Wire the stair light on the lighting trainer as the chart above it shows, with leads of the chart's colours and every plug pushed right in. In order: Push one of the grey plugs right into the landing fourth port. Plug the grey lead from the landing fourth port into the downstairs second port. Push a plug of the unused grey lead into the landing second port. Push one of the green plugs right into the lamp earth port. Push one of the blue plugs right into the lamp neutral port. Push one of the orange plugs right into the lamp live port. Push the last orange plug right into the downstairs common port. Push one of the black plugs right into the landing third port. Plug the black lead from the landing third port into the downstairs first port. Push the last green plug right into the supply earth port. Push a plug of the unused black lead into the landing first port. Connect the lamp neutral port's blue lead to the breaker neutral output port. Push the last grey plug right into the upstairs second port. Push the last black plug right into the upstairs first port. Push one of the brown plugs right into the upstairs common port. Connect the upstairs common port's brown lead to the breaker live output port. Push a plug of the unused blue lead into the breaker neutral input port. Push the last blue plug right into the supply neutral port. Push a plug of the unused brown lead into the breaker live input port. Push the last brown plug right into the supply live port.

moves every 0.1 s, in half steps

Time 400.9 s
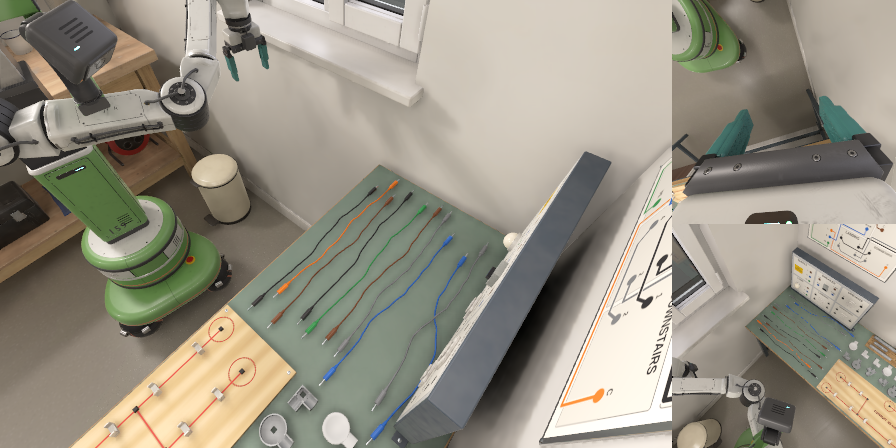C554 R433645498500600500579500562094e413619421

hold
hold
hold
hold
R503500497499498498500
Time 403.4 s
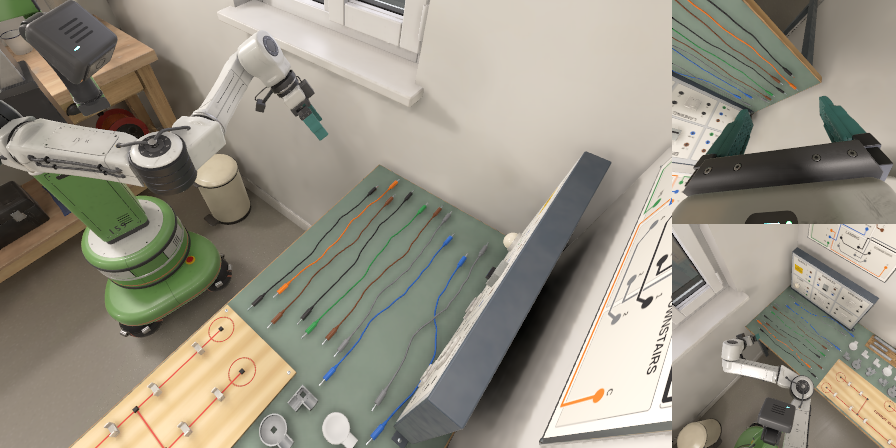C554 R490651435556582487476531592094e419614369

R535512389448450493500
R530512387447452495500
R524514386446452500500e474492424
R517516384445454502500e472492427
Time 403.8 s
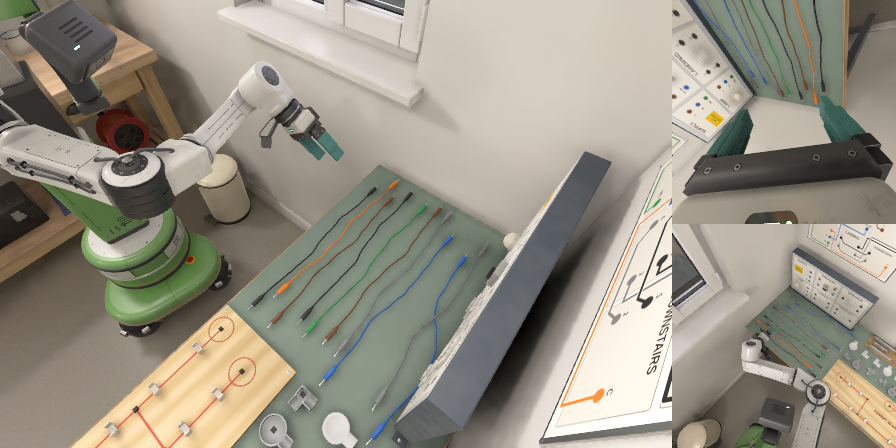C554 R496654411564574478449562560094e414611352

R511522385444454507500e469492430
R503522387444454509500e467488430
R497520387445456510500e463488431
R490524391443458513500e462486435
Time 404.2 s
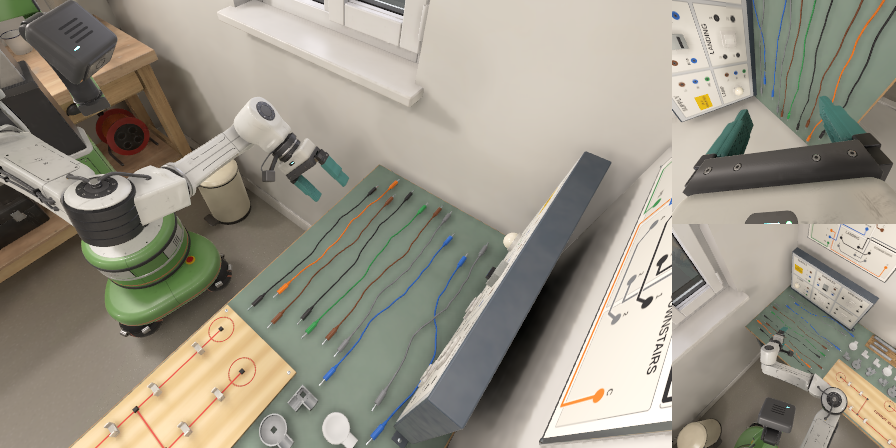C554 R496659386568567471432573511094e407609337

R485524394446460514500
R479526398449462518500e457490441
R476526403451464519500e457496445
R472528410453464519500e456494450
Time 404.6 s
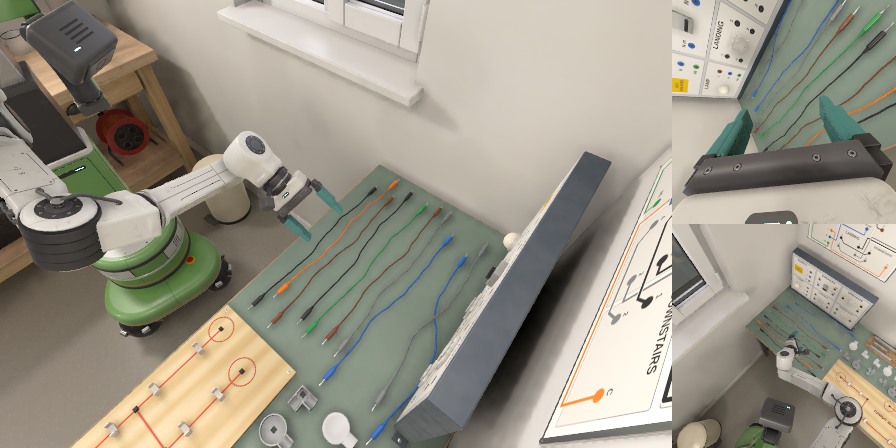C554 R492665365569564466427559465094e398606325

R469526415455466518500e457486454
R466526420458470519500e458492457
R464528427462472520500e459492461
R466524433466474519500e463490468
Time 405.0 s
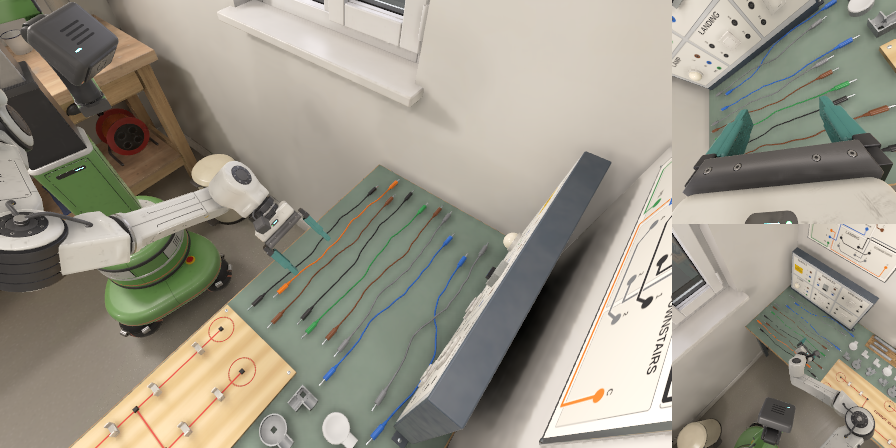C554 R485670350568563462431537438094e389605316

R466520441470476518500e463488468
R466522449474478517500e466494474
R469518454477482514500e469496477
R473516462481484513500e475494482
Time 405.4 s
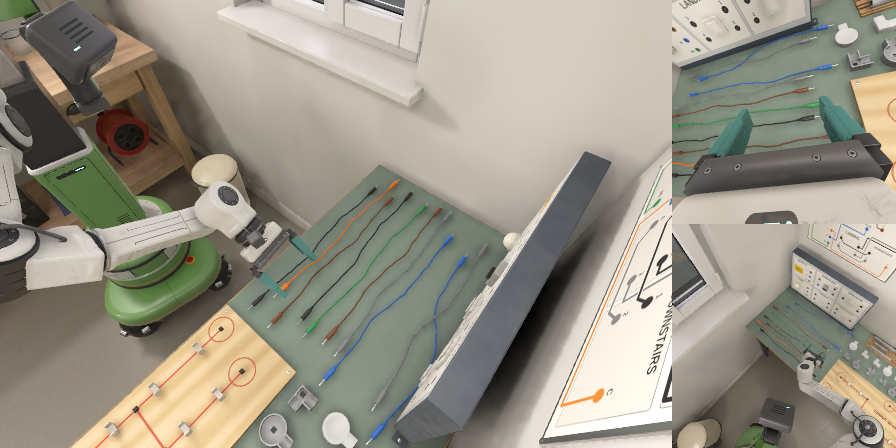C554 R478675338566564460440512421094e381603310

R475514467483486513500e477498485
R481508474486488510500
R485510481489492507500
R490504486493496504500
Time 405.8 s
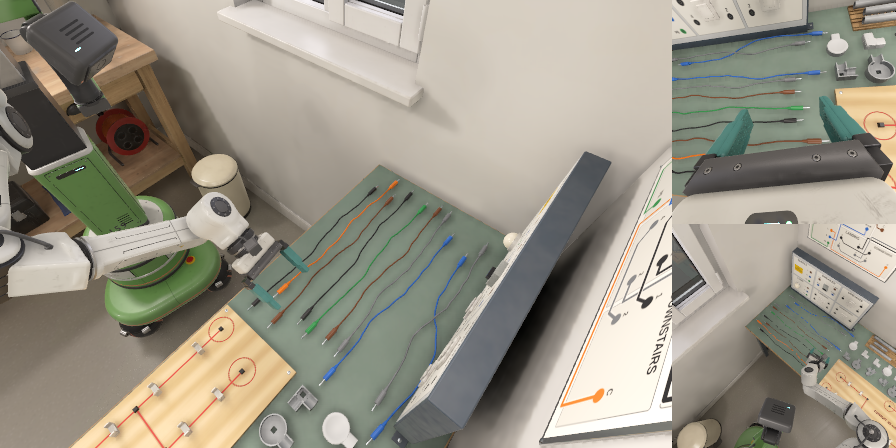C554 R474677333565564459447501415094e378602307

hold
R498500499
hold
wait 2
B501501501
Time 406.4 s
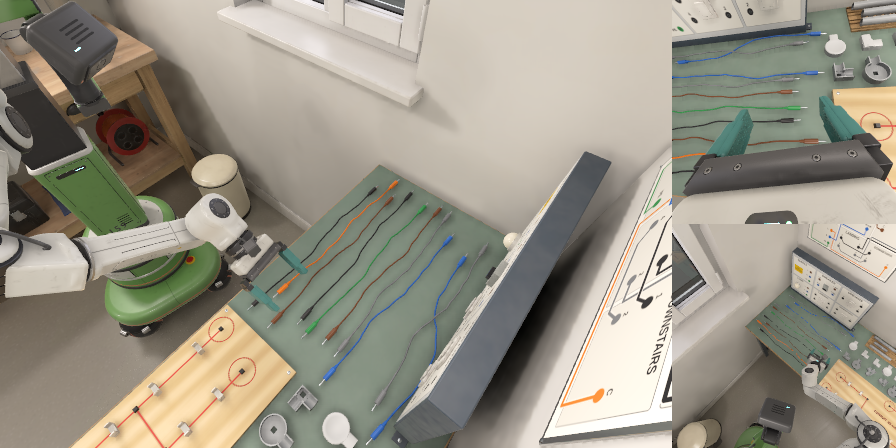C554 R473677332565564459447500415094e377601307

B504505503
B510512506
B516520510
B521527513
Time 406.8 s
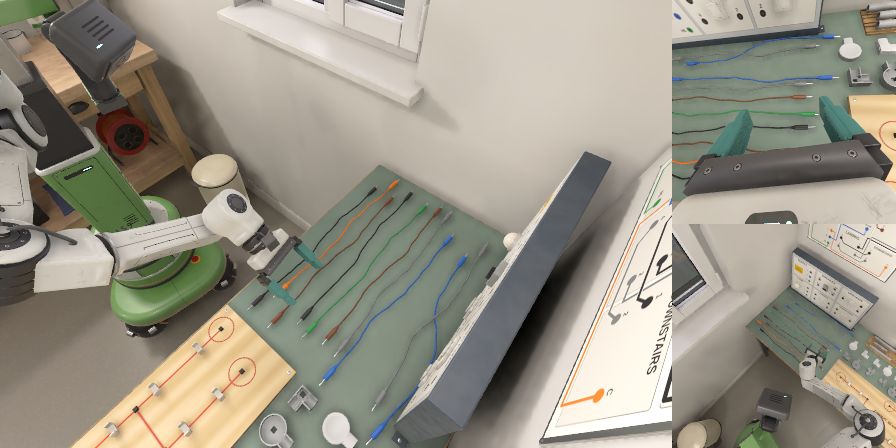C554 R485677337566564461449500414094e386601309

B526532516
B529536518
B532540520
B534543522
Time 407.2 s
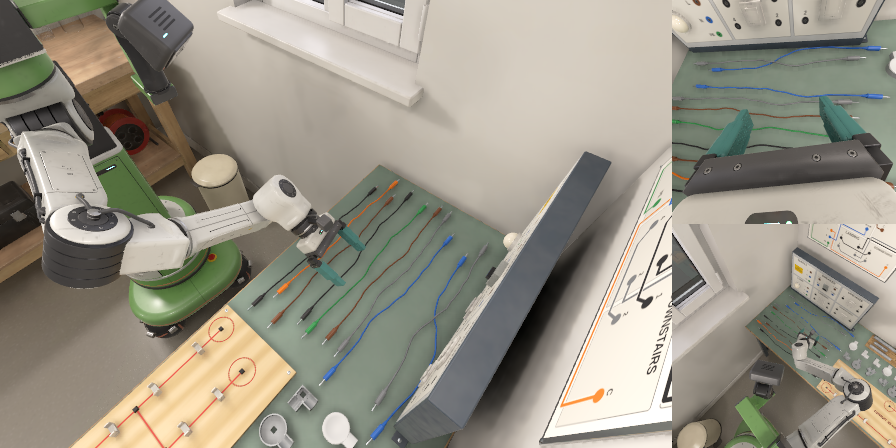C554 R512677349568564465454500411094e414601315

B535545523
B535545522
B534543521
B532540521
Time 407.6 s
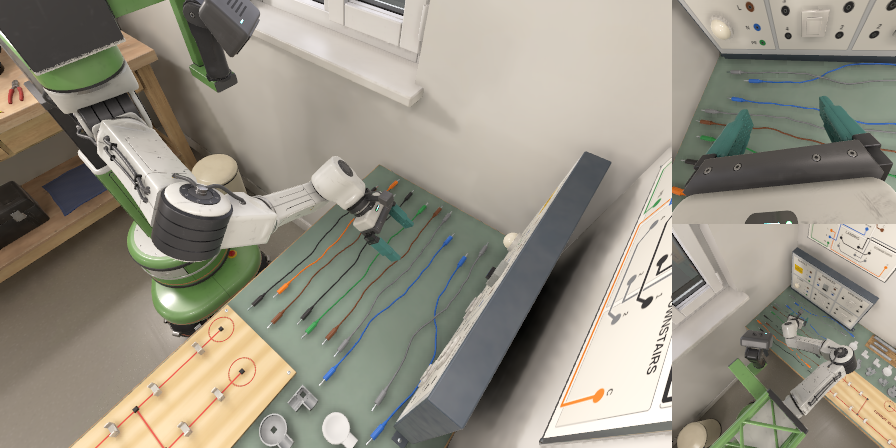C554 R543677366570564469460500408094e448601325

B529536519
B525531516
B520526513
B515519510
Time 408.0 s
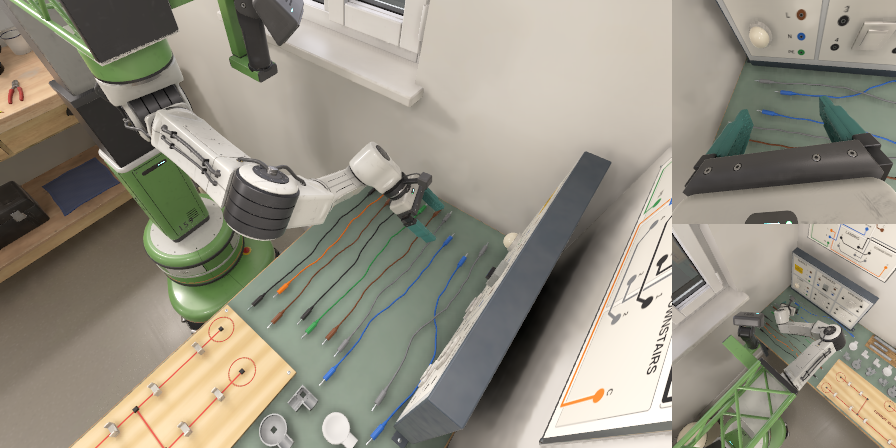C554 R563677378572564472464500407094e472601334

R498498500500498500500 B510512506
hold
hold
hold
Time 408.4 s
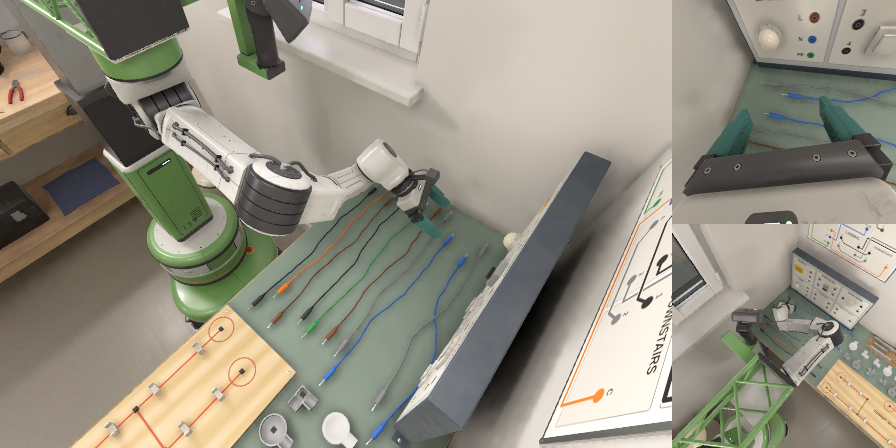C554 R566677380572564474465500406094e477601336

hold
hold
hold
E492494
E469477
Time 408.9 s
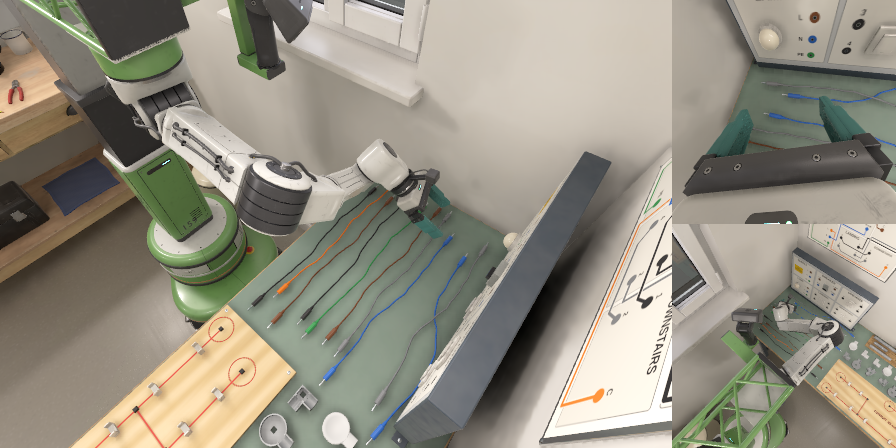C554 R566677380572564474466500406094e477601336

E436453
E403431
E383416
E379413
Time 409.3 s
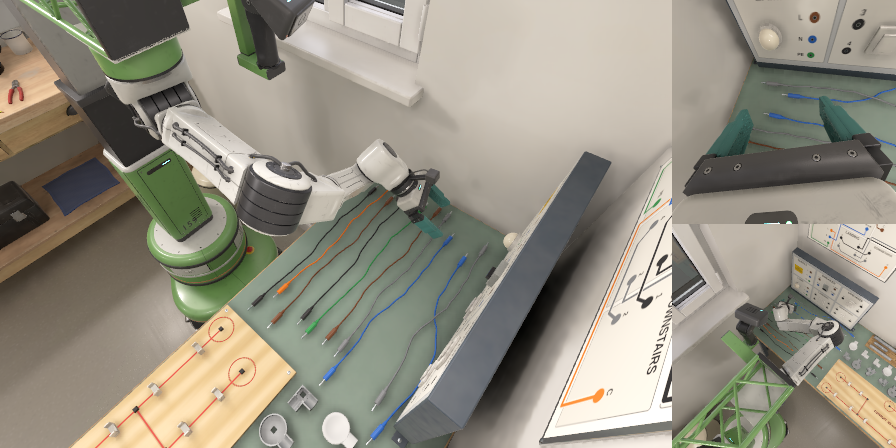C554 R566677380572564474466500406094e477601336

E393422
E422443
hold
hold
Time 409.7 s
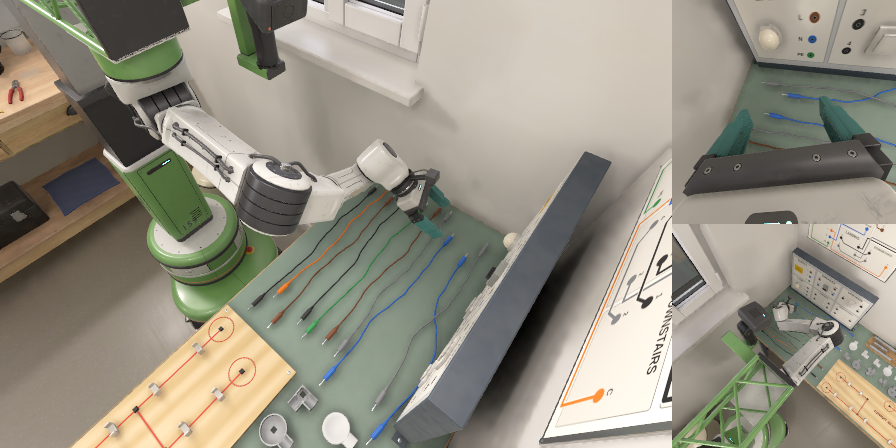C554 R566677380572564474466500406094e477601336

hold
hold
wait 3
E501507
E505529
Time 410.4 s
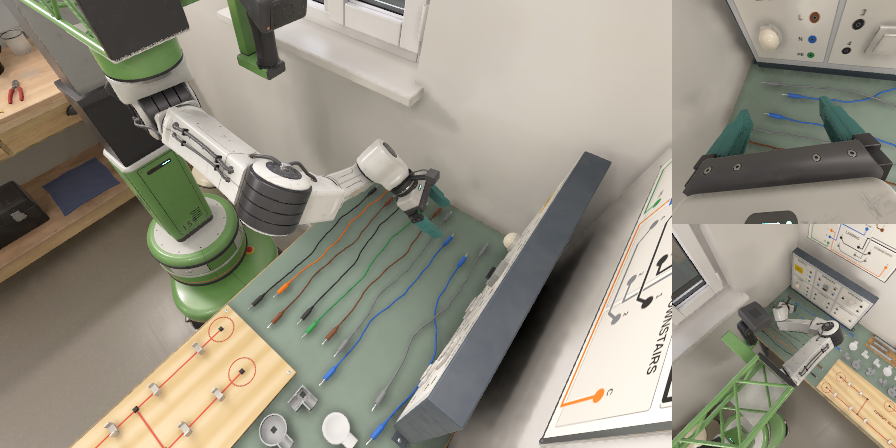C554 R566677380572564474466500406094e477601336

E510561
E516592
E519613
E520616
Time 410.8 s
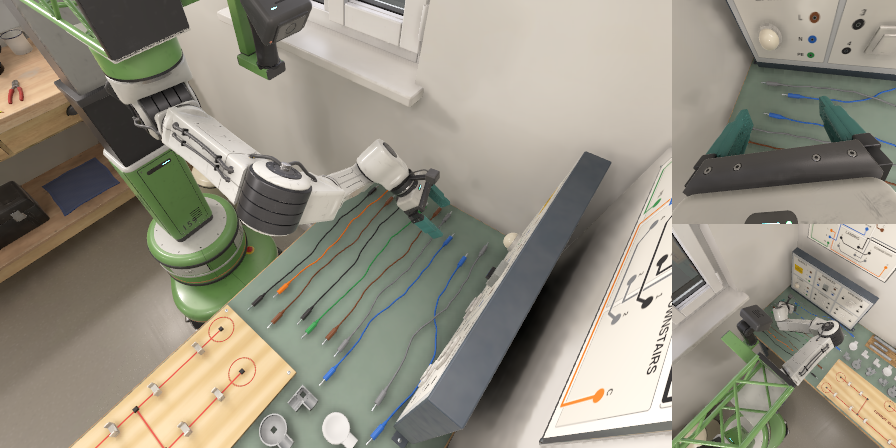C554 R566677380572564474466500406094e477601336

E517601
E512570
hold
hold
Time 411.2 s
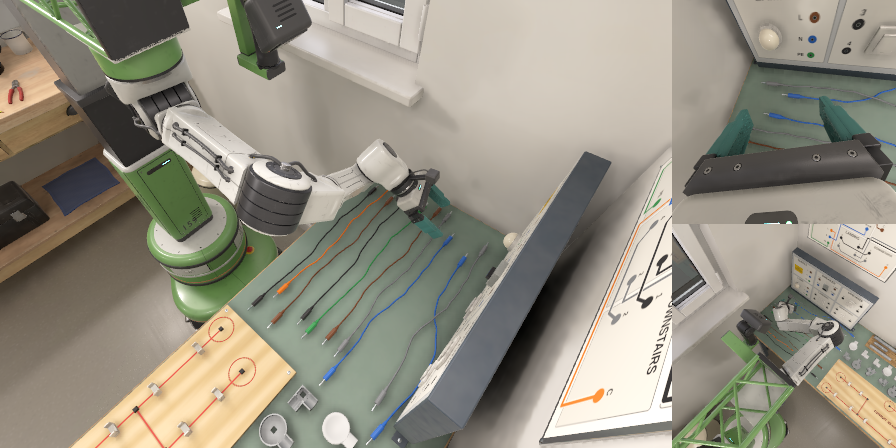C554 R566677380572564474466500406094e477601336

hold
hold
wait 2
R500498497500498500460
R504490489500492500460
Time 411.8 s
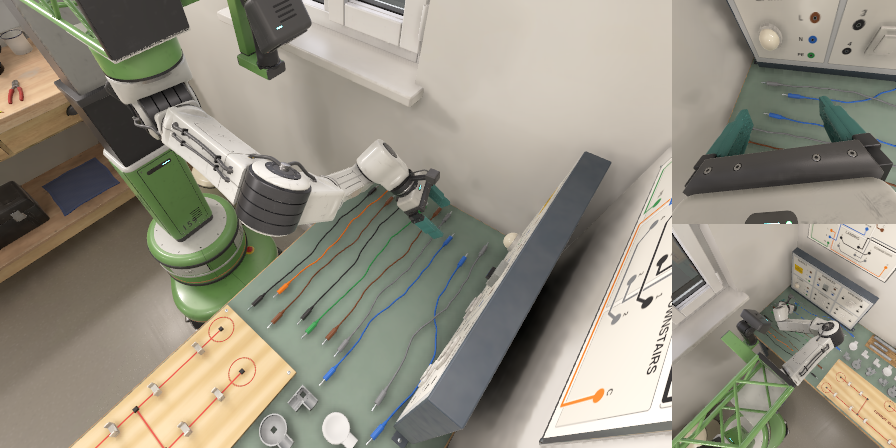C554 R566677380572564475467500406094e476601336

R511484475500484500460
R521498451500470500500
R530526433500458500460
R529566439500450500460
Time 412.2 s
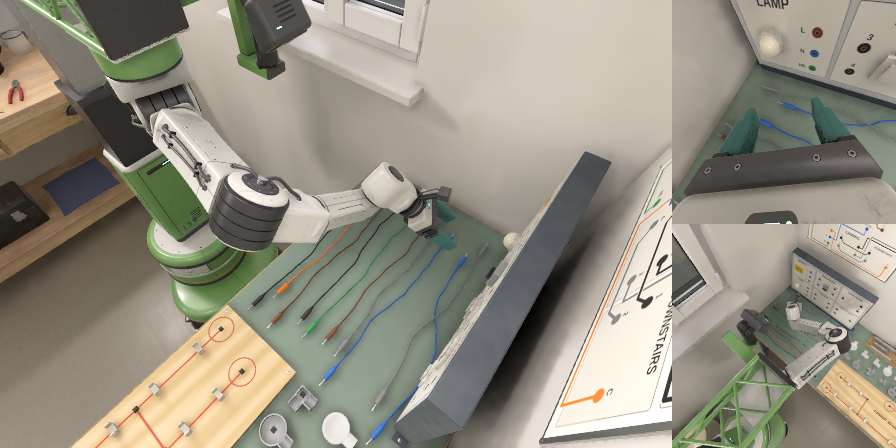C554 R571679369576564492490500401069e468600329

R526592460500448500462
R523594481500454500500
R523576493502462499500
R518550500502476499500
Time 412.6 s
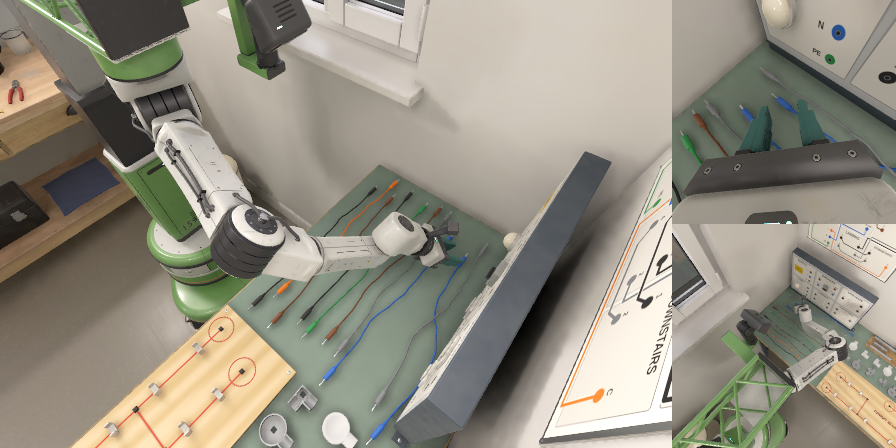C554 R576697365575564516520500402036e464617327

R511528501500488500500
R505512503
hold
hold
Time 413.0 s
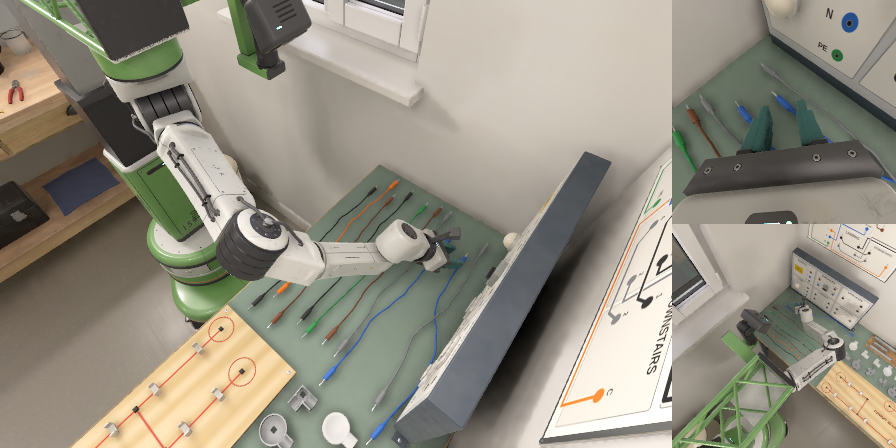C554 R577699366574564518523500403036e465621328

hold
hold
R519512504
R538524507500498500500
R542532512
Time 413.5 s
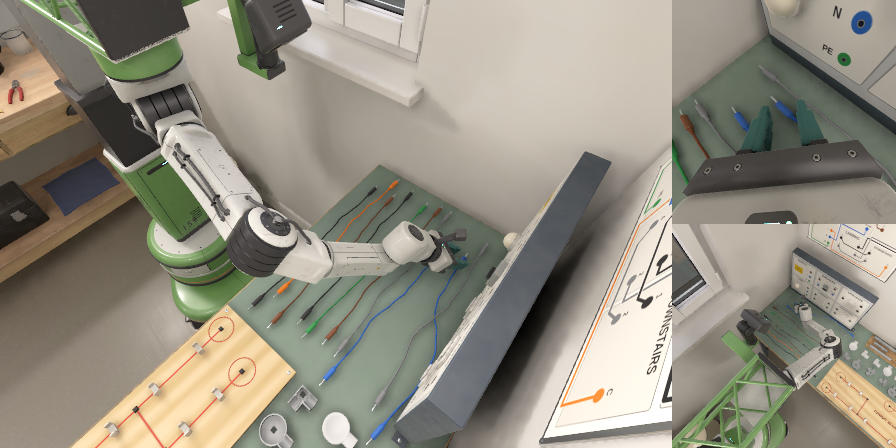C554 R583703367574564519524500403036e468624331

R533528509
R521522506
R510514502
R502510499
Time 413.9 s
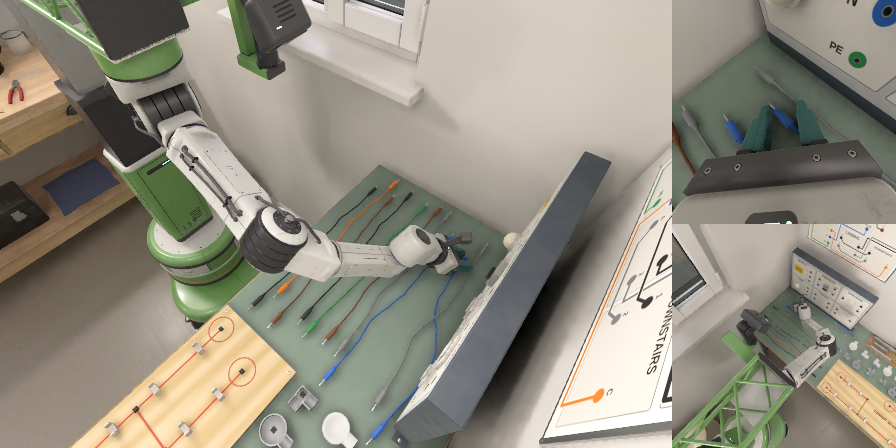C554 R586707368574564519524500403036e472629335

R500508500
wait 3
R500502500500500500464
hold
hold
